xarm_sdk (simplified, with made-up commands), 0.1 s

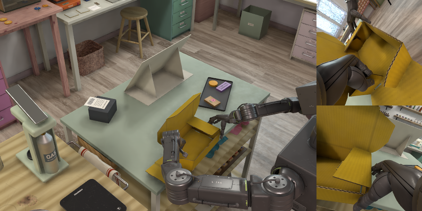R 531 -159 863, 16 38 -91, 98 -20 9, 81, tips 14 -11 103, 17 88 104, 3 84 105, -10 84 102, -23 81 89. L 580 68 845, 21 6 -98, -14 99 3, 0, tips 10 -31 103, 18 -41 105, 3 -41 106, -11 -40 102, -23 -42 91. Base. Camera -111 968 2027, 52 -58 -62, -74 -68 1
right.set_servo_cartesian([531.2, -158.6, 862.9, 174.6, -23.8, 80.6])
right.set_gripper_position(850)
right.move_thumb(13.8, -10.9, 103.2)
right.move_index(16.9, 87.5, 104.2)
right.move_middle(3.4, 84.1, 105.1)
right.move_ring(-10.1, 84.1, 101.9)
right.move_little(-22.8, 80.8, 89.4)
left.set_servo_cartesian([580.0, 68.4, 845.3, 178.4, 12.2, -172.1])
left.set_gripper_position(0)
left.move_thumb(9.8, -31.3, 103.2)
left.move_index(17.5, -41.3, 105.2)
left.move_middle(2.7, -41.4, 106.1)
left.move_ring(-10.5, -39.5, 102.4)
left.move_little(-22.5, -42.1, 91.2)
base.move(0.0, 0.0, 0.0)

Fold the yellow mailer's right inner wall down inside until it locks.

right.set_servo_cartesian([533.8, -172.3, 864.2, 175.4, -23.8, 91.8])
right.set_gripper_position(793)
right.move_thumb(12.8, -3.9, 105.2)
right.move_index(17.9, 81.5, 106.2)
right.move_middle(3.4, 85.1, 105.1)
right.move_ring(-10.1, 80.1, 101.9)
right.move_little(-23.2, 79.9, 89.4)
left.set_servo_cartesian([579.3, 68.2, 839.1, 178.1, 11.9, -172.5])
left.move_thumb(11.4, -61.3, 87.2)
left.move_index(14.5, -17.5, 91.3)
left.move_middle(3.1, -38.8, 104.9)
left.move_ring(-10.3, -38.0, 101.1)
left.move_little(-22.5, -42.3, 91.2)
